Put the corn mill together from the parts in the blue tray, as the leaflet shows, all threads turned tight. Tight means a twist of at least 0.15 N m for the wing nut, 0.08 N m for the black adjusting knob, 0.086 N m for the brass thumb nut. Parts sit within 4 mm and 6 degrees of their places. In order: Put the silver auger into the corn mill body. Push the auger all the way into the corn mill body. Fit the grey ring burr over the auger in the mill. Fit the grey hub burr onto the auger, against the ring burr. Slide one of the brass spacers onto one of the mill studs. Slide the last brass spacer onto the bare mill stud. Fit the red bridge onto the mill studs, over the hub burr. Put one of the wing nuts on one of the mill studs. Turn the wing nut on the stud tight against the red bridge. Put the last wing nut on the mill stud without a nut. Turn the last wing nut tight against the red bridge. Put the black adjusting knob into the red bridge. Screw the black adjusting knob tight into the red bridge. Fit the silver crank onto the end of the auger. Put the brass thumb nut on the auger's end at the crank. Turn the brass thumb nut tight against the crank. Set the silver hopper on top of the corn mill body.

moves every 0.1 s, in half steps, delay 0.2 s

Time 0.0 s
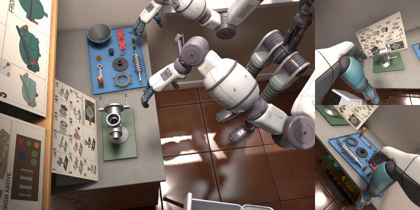C564 R486814510500600500414500450119t521486652i530630654m506630655e594830531 L501757382500600500586500551119t521513652i530370654m506370654e616742336

hold
B501501499
B503504497
B505508494
B508512491
B511516488
B514520485
B517523482
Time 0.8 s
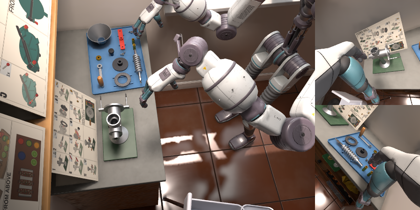C564 R487814509500600499412500452119t521486652i530630654m506630655e595830527 L498757381500600500587500548119t521513652i530370654m506370654e612742332

B519526479
B521529477
B523532476
B524534474
B526536472
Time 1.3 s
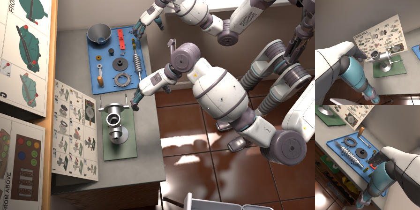C564 R487814505500600499409500458119t521486652i530630654m506630655e596830515 L490757376500600500591500542119t521513652i530370654m506370654e599742318

B527537471
B528538470
B528538470
B528539469
B528539470
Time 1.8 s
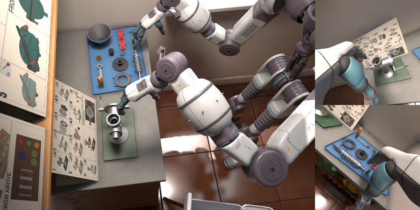C564 R488814498500600499405500469119t521486652i530630654m506630655e598830497 L476757370500600500595500532119t521513652i530370654m506370654e579742301

B528539470
B528538471
B526536472
B525534473
B523532475
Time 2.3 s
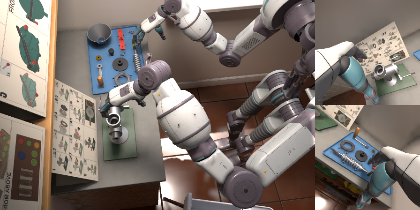C564 R488814492500600500402500479119t521486652i530630654m506630655e597830478 L462757365500600500598500521119t521513652i530370654m506370654e557742286

B521530477
B519527479
B517524481
B515520484
B512516487
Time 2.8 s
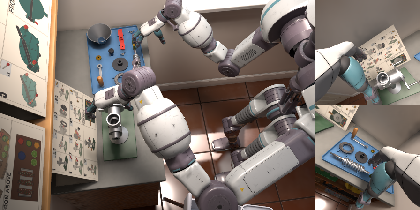C564 R487814487500600500401500487119t521486652i530630654m506630655e595830465 L451757363500600500599500513119t521513652i530370654m506370654e540742277

B509513490
B506509493
B504505496
hold
hold
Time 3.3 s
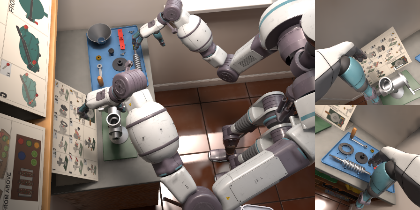C564 R487814485500600500400500491119t521486652i530630654m506630655e594830459 L447757362500600500600500510119t521513652i530370654m506370654e532742273

hold
hold
hold
hold
R493500495502498502500t500503501i500497501m500497500e503500510 L501498492500502502500
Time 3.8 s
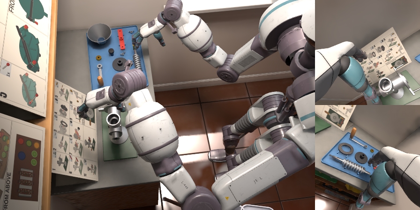C564 R487814486500600500400500491119t521486652i530630654m506630655e593830460 L447757363500600500600500510119t521513652i530370654m506370654e532742273

R484502490503496504500t500506501i500494501m500493500e509498521 L505492481500504502500
R475502483503494506500t500509501i500491501m500491500e511496533 L509486464501508504500
R466502477505490507500t500510500i500491500m500490500e503496524 L513478450501512508500
R459510470505488505500t500510500i500491500m500490500 L516476431502516512500
R453516466503490504500t500510500i500490500m500489500 L518472418504520514500
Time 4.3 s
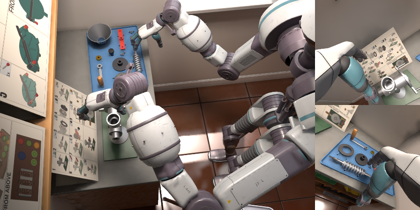C564 R483815483497600502401497487106t522495653i530621655m506622654e595829465 L448755358497600500600503505119t521513652i530370654m506370654e536741266

R453522468500492500500t500510500i500490500m500489500 L522470412504524516500
R460532474497494496500t500511500i500490500m500489500e486492512 L522472412505524518500
R469534482495498495500t500511500i500490500m500490500e494490531 L524478414505524521500
R478530491495502495500t500511500i500489500m500490500e496492525 L524486414507524523500
R489524494497502496500t500510500i500489500m500489500e497498507 L525500411508522525500
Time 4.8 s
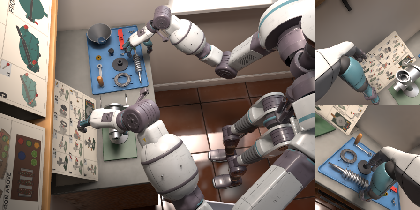C564 R471821475498600502402498480069t521513653i530603655m506603655e590827467 L453747334481598505597520484119t521513652i530370654m506370654e557742244

R493514493498500498500t500509500i500489500m500489500 L525510407508518527500
R495506495t500508500i500495500m500495500 L525522405508512529500e629502429
Rt500502500i500497500m500497500 L523530408510506529500e631498439
Rt500502500 L522532414509500531500e624496450
Ri500496499m500498499 L521532422508494529500
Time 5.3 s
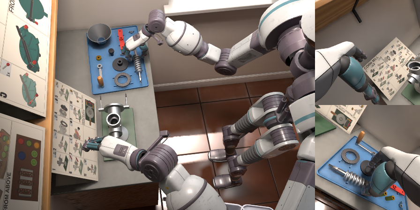C564 R469825474500600500402500480044t522526653i530590655m506590655e589827468 L458750311458590515586544473119t521514652i530370654m506370654e589744225

Rt500501500i500499500m500499500 L519532435506492525500
Rt500501500 L515524449505492521500
L509516464502494514500
L505512477501496508500
L501506490
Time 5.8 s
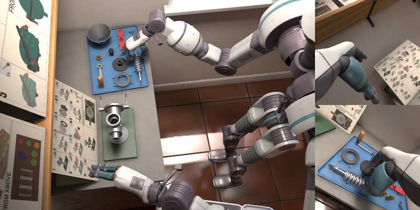C564 R469825474500600500402500480041t522527653i530588655m506589654e589827468 L462755295439578516575563480119t521514652i530370654m506370654e610743218

hold
hold
hold
R500506500t500502500i500498500
R500514502t500505499i500496499m500498499
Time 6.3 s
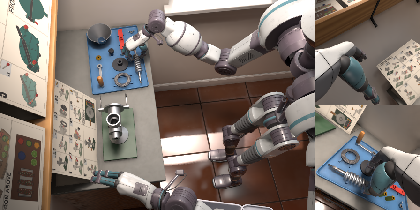C564 R469825474500600500402500480041t522527653i530588655m506589654e589827468 L462756294438577516574564481119t521514652i530370654m506370654e611744218

R502524502t500501500i500499500m500499500
R502530502m500499500
R502534502t500499500
R500534502
R500532500500502500500
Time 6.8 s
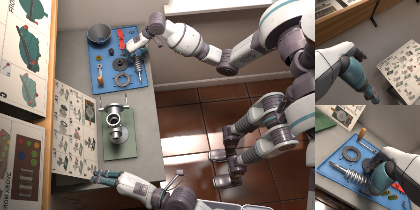C564 R469831474500600500402500480038t521529653i530587655m506587654e592828467 L462756294438577516574564481119t521514652i530370654m506370654e611744218

R500526500
R500518500
R500512500
hold
hold
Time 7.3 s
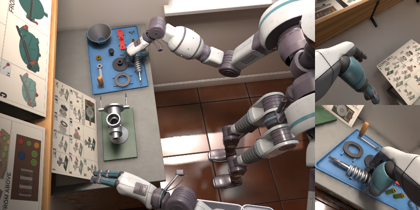C564 R469837474500600500402500481037t521529653i530587655m506587654e595829466 L462756294438577516574564481119t521514652i530370654m506370654e611744218

Rt500500501
hold
Rt500498500i500497499m500499500
R500504500i500494500m500495500
R500506500
Rt500504500i500499500m500500499
Rt501516497i500494497m500498498
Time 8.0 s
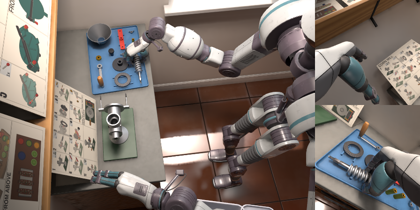C564 R469837474500600500402500481035t521528653i530583655m506585655e595829466 L462756294438577516575564481119t521514652i530370654m506370654e611744218

Rt502525494i500487496m500495498
Rt503526493i500484495m500492498 L500498500500500502500
Rm500491498
Rt503525493
R500502500
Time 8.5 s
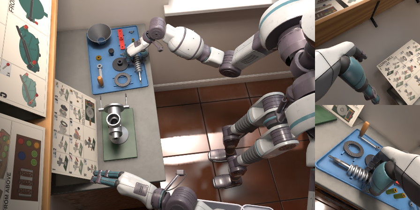C564 R469837474500600500402500481032t521531653i530583654m506585654e595829466 L462756294438576516574565481119t521514652i530370654m506370654e612744218

R500496500500498500500
R500488500
R500474500500494500500
R500458502498488500500e478490515
R498442500496480501500e467484523
R495432495496476499500
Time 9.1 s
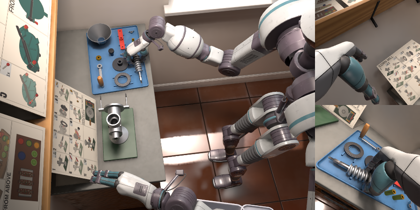C564 R469832474500600500403499474032t521532653i530584654m506584654e593828468 L462755294437576516574565481119t521514652i530370654m506370654e612744218

R490430485496474499500
R482430474496474499500
R474434457496480499500
R464434445496488499500
R455442430498500498500e435482467
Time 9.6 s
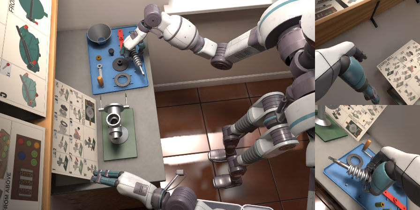C564 R465815468500600497411499455032t521532653i530583654m506584654e581822474 L462756294438576516574564481119t521514652i530370654m506370654e612744218

R450450422500508500500e437484453
R447460415502516500500
R447466413502524500500
R449470412502528502500e457486458
R455474414502530502500e464484475
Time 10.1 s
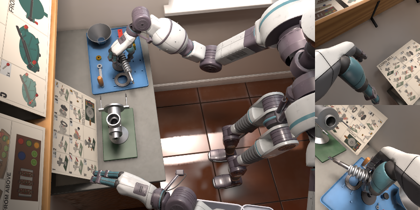C564 R451804447501600497406500467032t521532653i530584654m506584654e565818463 L462756294438577516574564481119t521514652i530370654m506370654e612744218

R466480420504526501500e469486482
R477486427502522502500e475486494
R487490437500516502500e485492494
R495492452500510502500
R501496467
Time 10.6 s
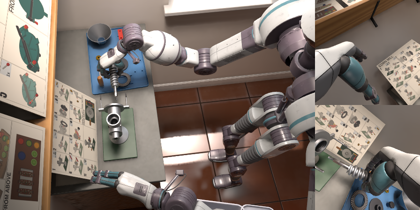C564 R444800428500600500401500486032t521532653i530584654m506584654e557814459 L462756294438576516574564481119t521514652i530370654m506370654e612744218

R503496479
hold
hold
hold
hold
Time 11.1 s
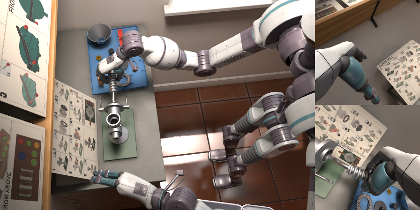C564 R444800424500600500401500487032t521532653i530583654m506584654e556814456 L462756294438576516574564481119t521514652i530370654m506370654e612744218

R501498494e499498506
R502498486498500500500e498496514
R503498477e495494521
R506498469e495496509
R507498463e497498490
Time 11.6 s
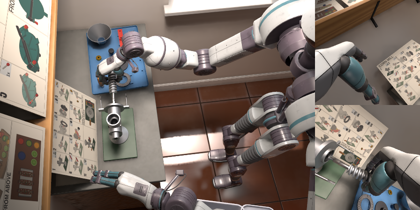C564 R445801421500600500401500487032t521532653i530584654m506584654e556813459 L462756294438576516574564481119t521514652i530370654m506370654e612744218

R506496461498500498500e497500480
R504496461e495500482
R505498465e494498499
R504498473e492494513
R504494483e493492519
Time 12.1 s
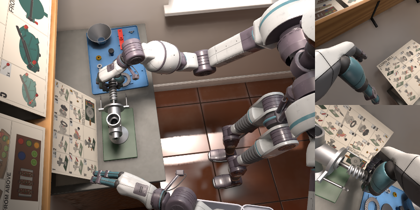C564 R446801411501600499401500487032t521532653i530583654m506584654e555813456 L462756294438577516574564481119t521514652i530370654m506370654e612744218

R503496492e498494512
hold
hold
hold
Ri499483495m500494498
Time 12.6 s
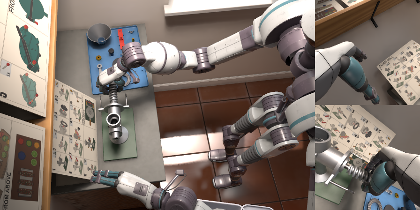C564 R446801409501600499401500487032t521532653i530583654m506584654e554811459 L462756294438577516574564481119t521514652i530370654m506370654e612744218

R500494498
R501496496
R503496492
R503496490
R503496490
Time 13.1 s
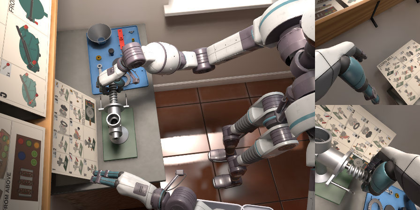C564 R446801408501600499401500487032t521532653i529584654m506584654e554812458 L462756294438576516574564481119t521514652i530370654m506370654e612744218

R503496490
R503496490
R503494490
R503496490
R503496490
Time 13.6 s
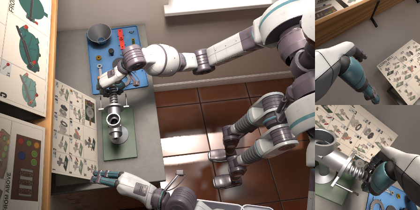C564 R447801406501600499401500487032t521532653i529584654m506584654e554812457 L462756294438576516574564481119t521514652i530370654m506370654e612744218

R501496490
R501496492
hold
hold
hold
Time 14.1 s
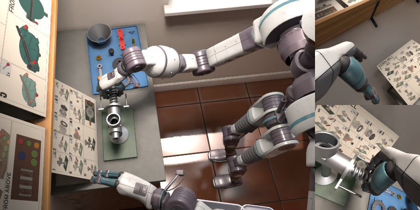C564 R447801403501600499401500487032t521532653i529584654m506584654e553812455 L462756294438576516574564481119t521514652i530370654m506370654e612744218

R501496494
R504496483
R504496471e493494505
R505496465e486488518
R506496469e487490510
R504498473e493498495
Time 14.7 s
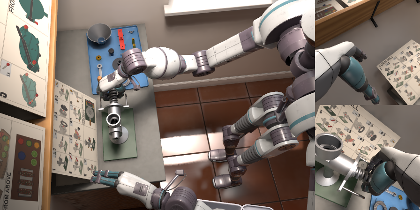C564 R448801399500600499401500487032t521532653i529584654m506584654e552810456 L462756294438576516574564481119t521514652i530370654m506370654e612744218

R503496481
R502494488
hold
hold
hold
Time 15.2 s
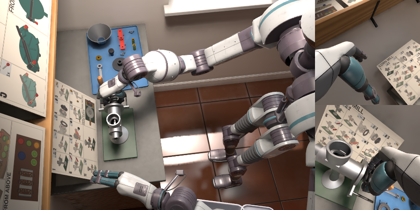C564 R448801394501600499401500487032t521532653i529584654m506584654e550810455 L462756294438576516574564481119t521514652i530370654m506370654e612744218

hold
R500500500t501520495i500487497m501496499
Rt500507499i500496499m500499500
Rt500499500i500501500m499500500
Rm500500499
Rt500499500
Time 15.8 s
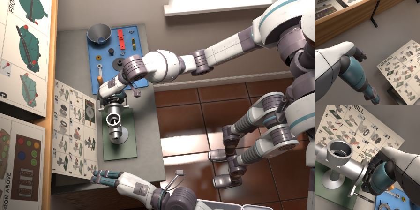C564 R448801394501600499401500487035t521530653i529585655m505586654e551810455 L462756294438576516574564481119t521514652i530370654m506370654e612744218

Ri500501500m500501500
Rt500499500i500502500m500502500
Rm500502500
R500500502
R499500508t500499500
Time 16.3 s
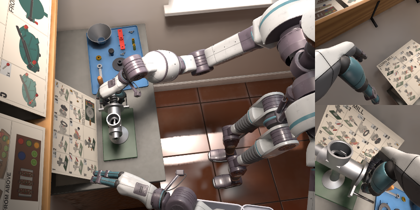C564 R448801394501600499401500487038t521529653i529587655m506587654e551810455 L462756294438576516574564481119t521514652i530370654m506370654e612744218

R498500516
R496498531
R494498543m500500501
R493498551i500501500m500501501
R492500556
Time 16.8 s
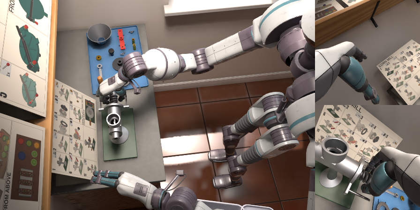C564 R448801401501600499401500487039t521528653i529588655m506588654e551810458 L462756294438576516574564481119t521514652i530370654m506370654e612744218

R492498558502500502500
R493498560
R492500558
R494500553
R496500539
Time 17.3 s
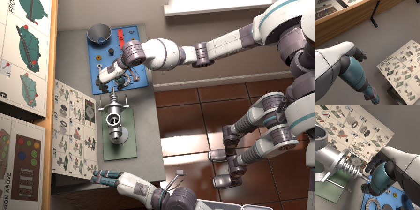C564 R445801416500600500401500487040t521528653i529588655m506589654e554809467 L462756294438576516574564481119t521514652i530370654m506370654e612744218

R496498527
R497498510
hold
hold
R502500500t500503500i500497500m500497500
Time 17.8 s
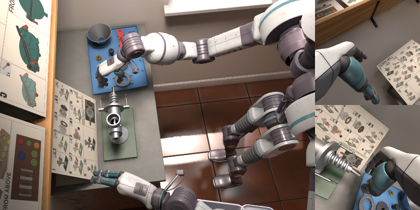C564 R445801421500600500401500487040t521528653i529588655m506589654e554809471 L462756294438576516574564481119t521514652i530370654m506370654e612744218

R504500501t500507500i500493500m500493500
R507500503t500510500i500490500m500490500
R508498501t500511500i500489500m500489500
R510498501t501502499i500498499m500499499
R510500501t501511497i500493498m500496498
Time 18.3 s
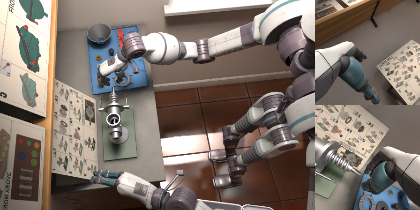C564 R446800421500600500401500487017t521539653i529577655m506577655e555809471 L462756294438576516574564481119t521514652i530370654m506370654e612744218

R510502503t500500501i500498500m500497500
R508500503t500500501m500497501
R506500501t500498501m500501501
R504500501t501511497i500493498m500497499
R504500499t500501500i501500500m500499500
